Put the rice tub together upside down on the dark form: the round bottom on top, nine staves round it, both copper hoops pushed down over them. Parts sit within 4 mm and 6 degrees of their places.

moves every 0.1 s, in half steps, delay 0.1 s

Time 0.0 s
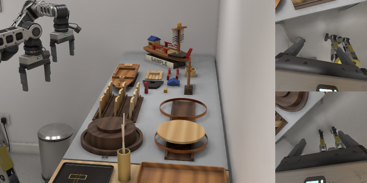C522 R400639622500600500448500415110e347592574 L411639711500600500447500415110e366591767

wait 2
L504504500497498501500
L510508497494496500500e508520507
L515512495489494500500e514536512
L520518493487492501500e519542512
L527524487484490502500e526550510
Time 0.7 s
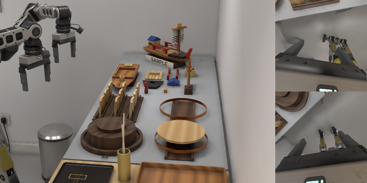C522 R400639622500600500448500415110e347592574 L415641710500600493451493413110e369598769

L531528478481490503500e536560506
L534532469481492503500e546566499
L538534459483492504500e553566491
L539534447483494504500e561568482
L538534433485498505500e568562471
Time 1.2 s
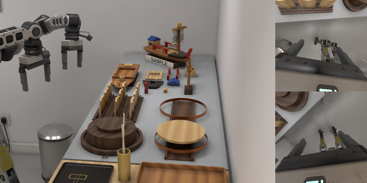C522 R400639622500600500448500415110e347592574 L424650700497597475459476412110e382616768

L538532422490500504500e573556458
Re500500500 L534528415495502502500e576542446
L531520407499504497500e575528437
L528510397502504494500e577512426
L523506401506506491500e567500426
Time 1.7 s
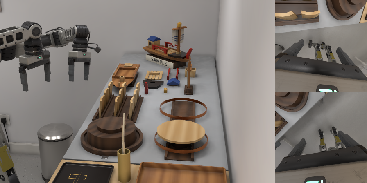C522 R400639622500600500448500415110e347592574 L433657676495596472457473414110e403626752

L520500409507506488500e558486426
Re502502501 L517494416510504485500e548476424
Re500500500 L515490424511504483500e540470428
L512488434512504481500e530468437
L511486446512502481500e522464440
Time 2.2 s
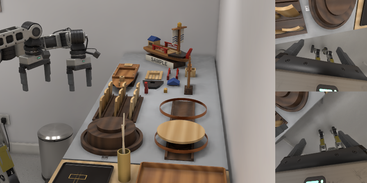C522 R400639622500600500448500415110e347592574 L438655653509598482450488414110e416620731

L509484456509502484500e513468456
L509486467506502485500e508472464
L506490479504500489500e505478472
L503494488502500494500e502488484
hold
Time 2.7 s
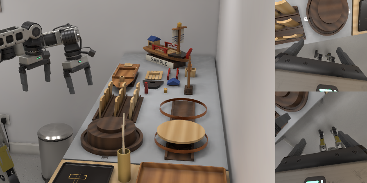C522 R400639622500600500448500415110e347592574 L440652645520597488449500414110e419613722

L500500500501500498500
L500500500
hold
hold
B500500503
B501500511
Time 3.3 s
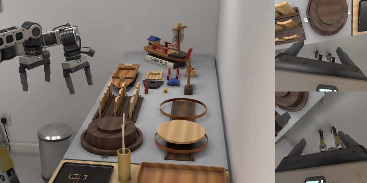C522 R400639622500600500448500415110e347592574 L440652645521597488449501414110e418612722

B502500520
L501500503 B502500529
B503500538
R499500502 L499500502 B504500546
R501500503 B504500553
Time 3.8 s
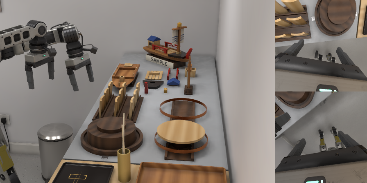C522 R405639632500600500457500410110e359592579 L442652659522597491458501409110e411613734

B505500559
L499500502 B505501565
B506501569
B506500573
L499500502 B506500577
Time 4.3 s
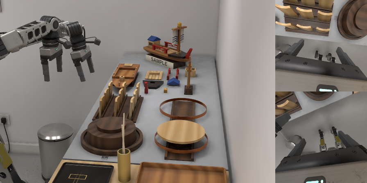C522 R412639656500600500480500402110e381592594 L442652691523597496482500402110e392613757

R500500500 B506501579
B506501579
B506500579
B506500578
B506500575
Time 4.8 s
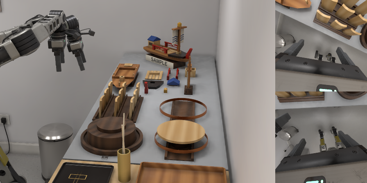C522 R412639686500600500511500401110e402592618 L429652729524597503512500401110e362613777

B506501572
B506501568
B505500563
B504500557
L501500498 B504500550
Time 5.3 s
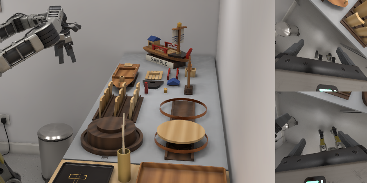C522 R405639712500600500537500407110e412592642 L410652757522597509538500408110e334613786

B504500542
R501500498 L503500499 B503500534
B502500526
B501500517
R501500498 L501500498 B500500508
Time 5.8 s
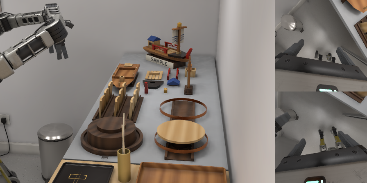C522 R399639724500600500549500413110e415592654 L398652770520597512550500414110e320613788

R503500499 L503500499 B503500497
B510500485
B519500473
B528499462
R503502499 L504502500 B535498451
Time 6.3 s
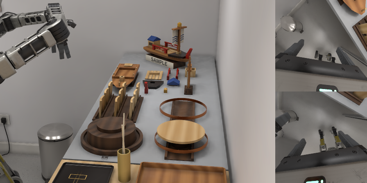C522 R407639722500600500545500411110e422592651 L408652768521597511546500411110e336613791

B542498442
B547498435
B550497430
R503500499 L501500498 B552496426
B553496425
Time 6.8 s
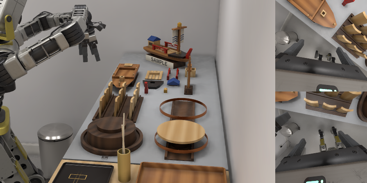C522 R442639709500600500522500402110e440592635 L455652753523597506523500403110e393613792

B552496427
B549497430
B545497436
B540498443
B534498452
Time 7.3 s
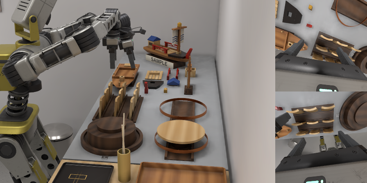C522 R476639684500600500495500400110e453592615 L500652724523597500496501400110e449613779

B527499462
B519499474
R497500503 L497498503 B509500487
L498498506
R496498505
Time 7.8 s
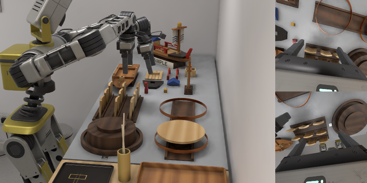C522 R488639672500600500484500401110e457592608 L516652709523597497486501401110e466613771

L499500502
L501502498
hold
hold
R501500496500500500460 L501500498500500500460
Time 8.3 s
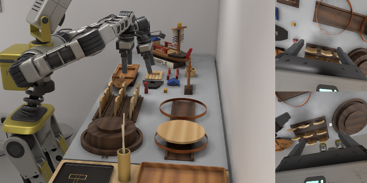C522 R487639673500600500484500401110e456592608 L515652709524597497486501401110e466613772

R507500488501500498460 L502500494500500500460
R517500468500500496460 L509500484501500498460
R526500450499500493460 L513500473499500497460
R538500431497500490460 L520500456500500496473
R544500418498500488500 L526500446500500494500
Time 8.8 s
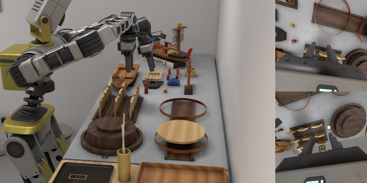C522 R491639665504600500485500401025e455593600 L517652705525597497486500401025e469612767

R547500411498500488500 L530500437499500493500
R549500410497500486500 L532500431499500493500
R548500412497498486500 L532498431499500493500
R548500412498498488500 L532500431499500493500
R548500412498500488500e479506455 L534500432499500493500e517492436
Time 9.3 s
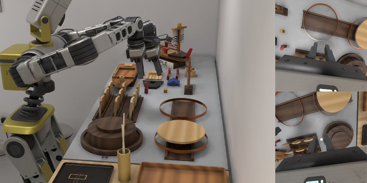C522 R505639640516599498486500401025e450596584 L526651687531595496486501401025e477612750

R548502412497500486500 L534506432499500493500e515492437
R548512412497500486500 L532516431497500492500
R549530410498500488500 L532530431499500493500
R548556412499500487500 L535546430499500493500
R548578412497500486500 L535560430499500491500
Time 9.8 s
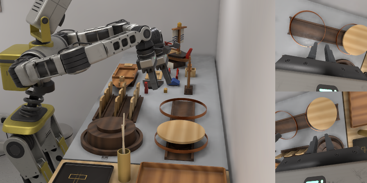C522 R519644615528596496486500401025e445602573 L535657667537593495486500401025e481614731

R547590411497500486500 L533566434499500491500
R548594412499500487500 L532566435497500492500
R546592413499500487500 L528560440499502493500
R544584418498500488500e496538488 L525552448499502493500
R536570432497500490500e500530496 L518538460
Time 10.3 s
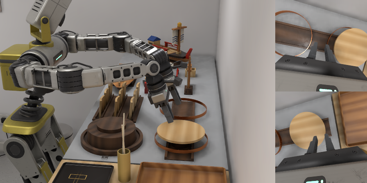C522 R532669591540592495486500401025e443616566 L544674650543590494486500401025e480624711

R529552449497500490500e500532496 L513526473499500497500
R520530467e503524499 L509516484
R512514481500500496500e502510501 L506508491
R504506495e500502500
hold
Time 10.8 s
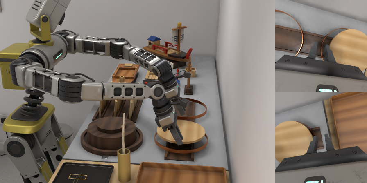C522 R537680580545589494486500401025e443621566 L547680644544589494486500401025e478626704

R500498500
L498500499
hold
hold
hold
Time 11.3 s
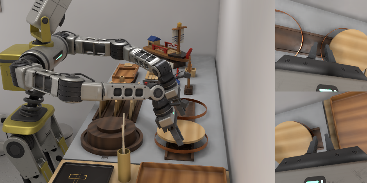C522 R538679580545589494486500401025e443620566 L546679644544589493486500401025e478626705

R499508502 L500508500
R499516502 L500516500501498498500
R499528502 L500528500
R500534504 L498534499
R501530509 L499528493498500499500
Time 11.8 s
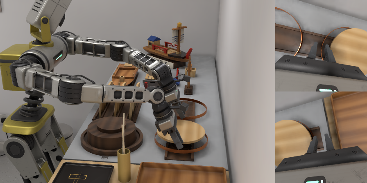C522 R537685580545589494486500401025e444623566 L546685644545589494487500401025e478629704

R502518516 L497518486
R503508519 L497508481
R501502518 L499502482
R502500512 L499500487
R501500513502498501500 L496500488
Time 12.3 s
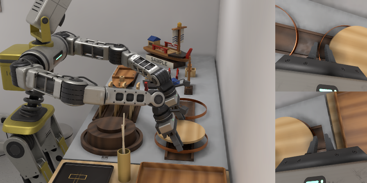C522 R538687583545589493485499401024e445624568 L546687641545589494487500401024e476631700

hold
hold
R497486512 L489486489
R490468513 L482468491e509474516
R465448518 L457448494
R437442522503496499500 L427442499498500499500
